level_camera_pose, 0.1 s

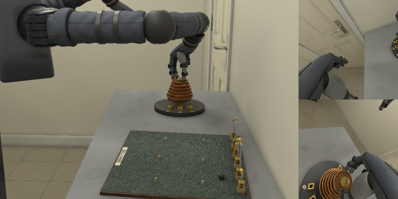R 110 366 1524, 3 100 -5, -46 6 89, 47, tips 15 16 125, 23 77 125, 6 77 125, -10 40 66, -21 39 59. L -85 244 1726, 0 100 0, -88 0 -47, 96, tips 15 12 123, 21 -106 124, 4 -106 125, -13 -107 122, -28 -104 102. Base. Camera 491, 0 29 96, 100 0 0
R527592631503600495454506589047t500500500i500500500m500500500r500500500l500500500 L479561682500600500412500453096t500500500i500500500m500500500r500500500l500500500 B500500500

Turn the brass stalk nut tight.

R527592631503600494454507589046l500500499 L479561681
